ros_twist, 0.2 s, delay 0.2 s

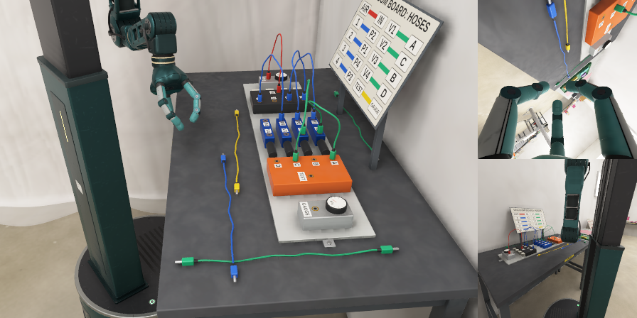R 33 -309 142, -14 -76 -63, 3 -64 77, 33, tips 0 -24 152, 21 12 152, -21 12 153. Base. Camera -444 -1155 647, 51 66 -54, 79 -61 0

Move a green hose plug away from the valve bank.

twist: {linear: {x: 0.000, y: 0.000, z: 0.000}, angular: {x: 0.00, y: 0.00, z: 0.00}}
gripper: {position: 0.032}
thumb: {thumb_x: 0.000, thumb_y: 0.000, thumb_z: 0.000}
index: {index_x: 0.000, index_y: 0.000, index_z: 0.000}
middle: {middle_x: 0.000, middle_y: 0.000, middle_z: 0.000}
cmd_vel: {linear: {x: 0.183, y: -0.010}, angular: {z: -0.59}}
